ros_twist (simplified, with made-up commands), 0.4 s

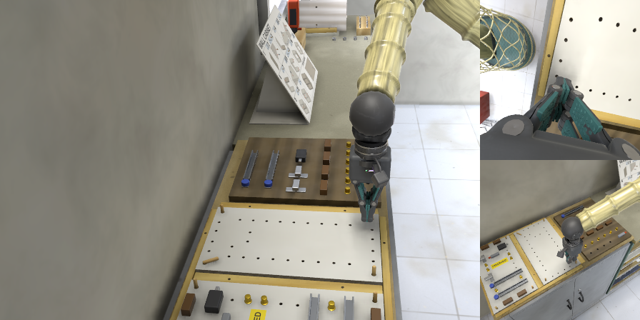R 594 -83 75, 0 0 -100, 98 -18 0, 0. Base. Camera 770 837 777, 8 -85 -52, -100 -4 -9

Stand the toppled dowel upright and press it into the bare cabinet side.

twist: {linear: {x: 0.192, y: 0.058, z: 0.030}, angular: {x: 0.00, y: 0.01, z: -0.60}}
gripper: {position: 0.021}
cmd_vel: {linear: {x: 0.000, y: 0.000}, angular: {z: 0.000}}
